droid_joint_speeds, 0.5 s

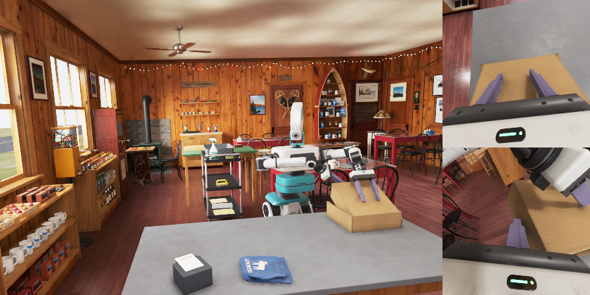R joints 98 35 -90 89 -55 47 -3, 535 37 187, 13 79 -59, 78 -46 -43, 0. L joints 104 6 -103 47 -91 63 35, 737 51 148, 56 -9 -83, -16 -99 0, 75. Torso joints 251. Base. Camera 1983 -1166 672, -95 28 -13, 29 96 -4

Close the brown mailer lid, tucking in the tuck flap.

[0.06, 0.07, -0.12, 0.24, -0.36, -0.29, 0.05, 1.00, 0.00, 0.00, 0.00, -0.01, 0.00, 0.00, 0.00, 0.41, 0.000, 0.000, 0.000, 0.000]
